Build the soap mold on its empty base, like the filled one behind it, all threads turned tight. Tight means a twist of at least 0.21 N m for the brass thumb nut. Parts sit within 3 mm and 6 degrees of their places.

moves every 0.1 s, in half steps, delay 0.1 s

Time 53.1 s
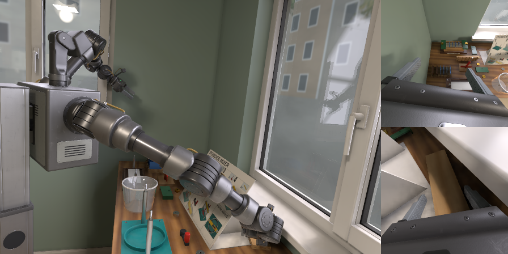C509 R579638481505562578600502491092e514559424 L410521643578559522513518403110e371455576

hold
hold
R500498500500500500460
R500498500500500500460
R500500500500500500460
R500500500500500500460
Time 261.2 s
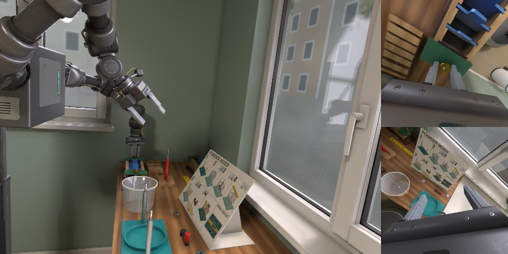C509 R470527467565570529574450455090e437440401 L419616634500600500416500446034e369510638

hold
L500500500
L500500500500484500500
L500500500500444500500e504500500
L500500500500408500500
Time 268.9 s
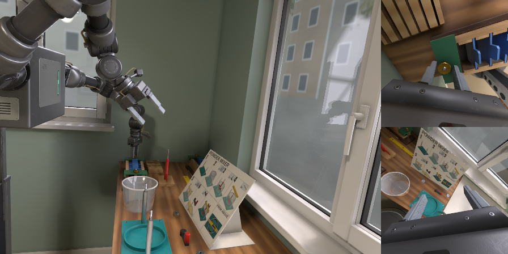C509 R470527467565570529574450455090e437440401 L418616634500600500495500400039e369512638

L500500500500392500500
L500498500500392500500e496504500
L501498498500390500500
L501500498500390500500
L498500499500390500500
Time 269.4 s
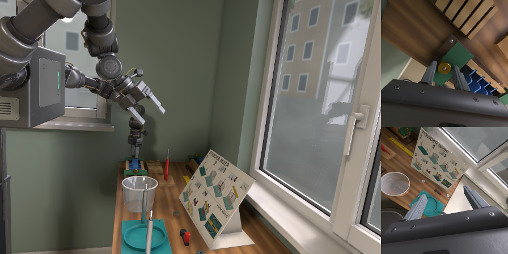C509 R470527467565570529574450455090e437440401 L419616634500600500580500440039e367514638

L499500502500392500500
L500500500500392500500
L500500500500390500500e498506499
L500500500500392500500
L500500500500392500500
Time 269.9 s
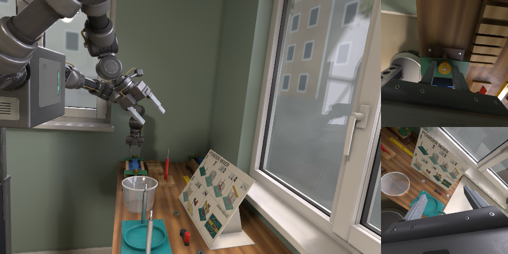C509 R470527467565570529574450455090e437440401 L419616634500600500595500533039e366517638

L498500499499390502500
L500500500498390499500
L500500500500390500500e498504499
L498500499500390500500
L501498498500392500500
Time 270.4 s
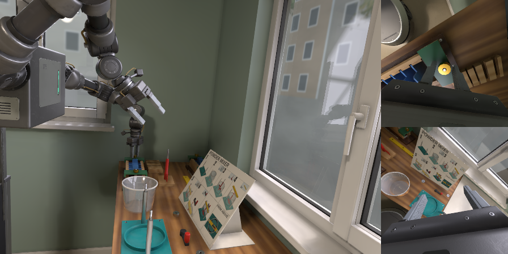C509 R470527467565570529574450455090e437440401 L419616634500600500525500597039e365519637

L499500497498390499500
L500500500498392499500
L499500502500408500500
L500500500500448500500
L501498498500482500500
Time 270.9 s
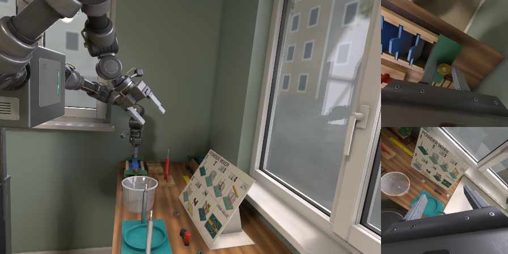C509 R470527467565570529574450455090e437440401 L418616634500600500447500585039e364521637

hold
L500500500500500500485
L500500500
hold
hold
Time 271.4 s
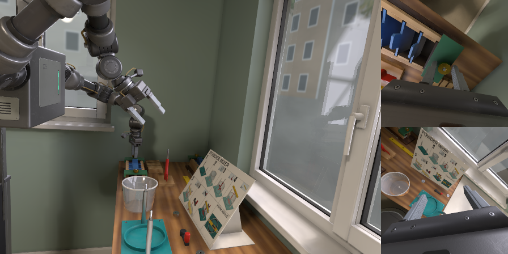C509 R470527467565570529574450455090e437440401 L418616634500600500446500584029e364521637

hold
hold
L500500500500516500493
L500500500500556500504
L500500500500592500500e508488501
L500500500500608500500
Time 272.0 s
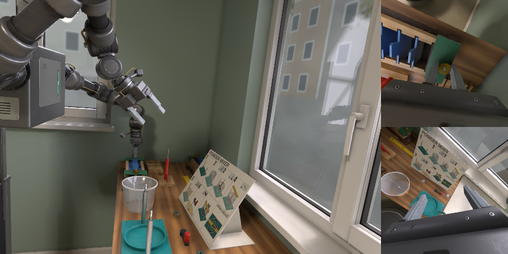C509 R470527467565570529574450455090e437440401 L418616634500600500479500598029e364520637

L500500500500610500500
L501500498500610500500
L501500498500610500500
L501500498500610500500
L499500497500610500500
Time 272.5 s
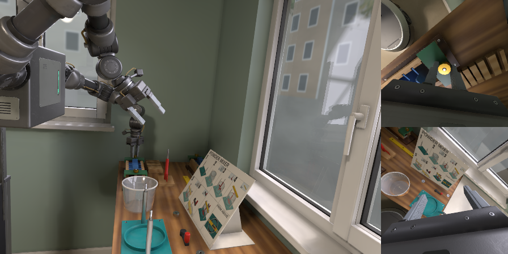C509 R470527467565570529574450455090e437440401 L418616634500600499569501572029e365518637

L499500497501610498500e505486502
L499500497501610498500
L499500497500610500500
L499500497500608500500
L499500497500610500500
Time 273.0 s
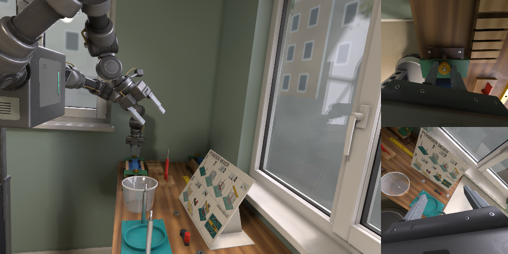C509 R470527467565570529574450455090e437440401 L419616634500600500599500483029e367516638

L499500497500610500500
L497500497500610500500
L497500497500610500500e506486501
L497500497500610500500
L497500497500610500500
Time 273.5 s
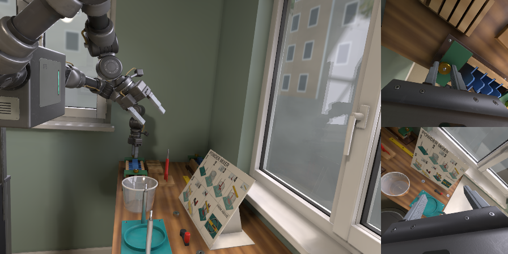C509 R470527467565570529574450455090e437440401 L419617634500600500540500408029e368513638

L496500498500610500500
L496500498500610500500
L496500498500610500500
L496500498500608500500
L498500499500608500500e509486500
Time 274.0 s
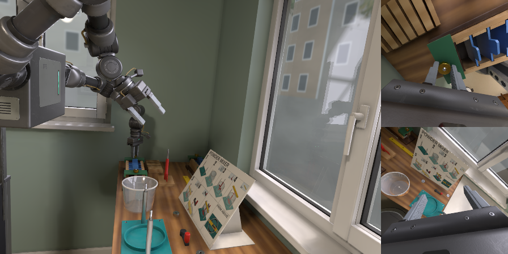C509 R470527467565570529574450455090e437440401 L419617634501600500446500416029e369511638

L498500499502594501500
L498500499502554501500
hold
hold
L498500499500500500510
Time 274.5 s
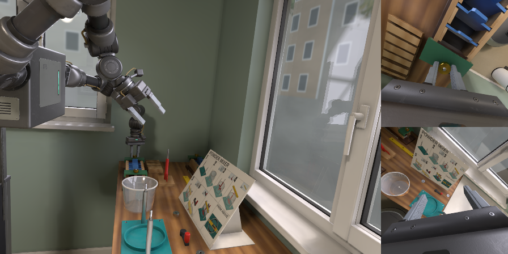C509 R470527467565570529574450455090e437440401 L419617634500600500416500446029e370509638

hold
hold
hold
L500498500500496500500
L500500500500464500500
L500500500500422500500
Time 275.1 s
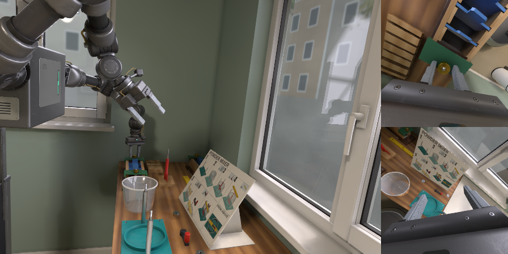C509 R470527467565570529574450455090e437440401 L418617634500600500417500444039e370510638

L500500500500396500500
L500500500500392500500
L500500500500392500500
L498500499500390500500
L500500500500390500500e496502500
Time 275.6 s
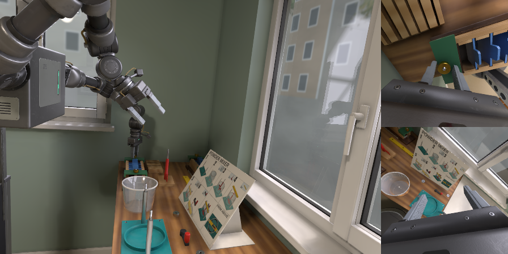C509 R470527467565570529574450455090e437440401 L418617634500600500494500400039e368513638

L500498500500390500500
L500498500500390500500
L498500499500390500500
L500500500500392500500
L500500500500392500500
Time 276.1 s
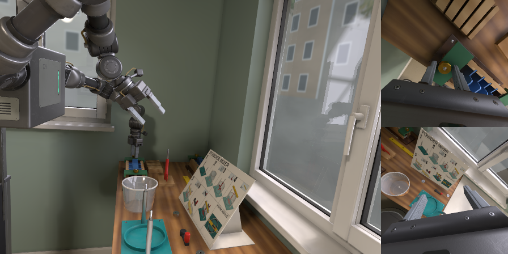C509 R470527467565570529574450455090e437440401 L418617634500600500580500440039e367515638

L500500500500392500500
L500500500500392500500
L500500500500390500500e498504499
L501500498498390499500
L501500498498390499500
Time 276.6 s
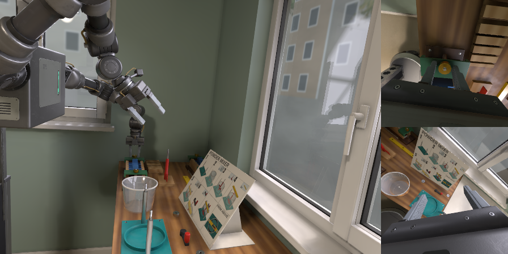C509 R470527467565570529574450455090e437440401 L418617634500600500594500533039e366517638

L500500500500390500500
L500498500500390500500
L500500500500392500500
L498500499499392502500
L500500500499390502500e501506498
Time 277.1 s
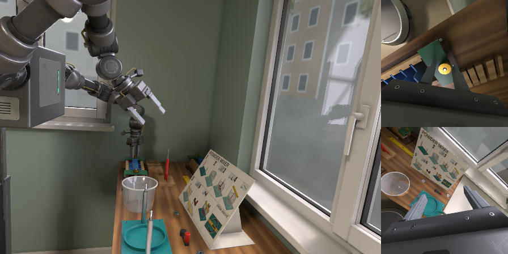C509 R470527467565570529574450455090e437440401 L419617634500600500525500597039e365520637

L500500500500390500500
L500498500500394500500
L500498500500426500500
L500500500500468500500
hold
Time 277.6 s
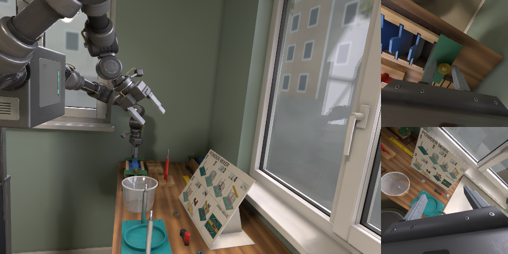C509 R470527467565570529574450455090e437440401 L419616634500600500447500585039e364521637

L501500498500500500485
hold
hold
hold
hold
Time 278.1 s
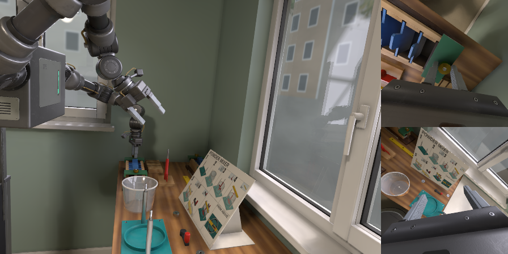C509 R470527467565570529574450455090e437440401 L419617634500600500446500584029e364521637

hold
L498500499498502499493
L498500499500536500504
L498500499500578500500
L500500500500602500500
L500500500500608500500e505486502
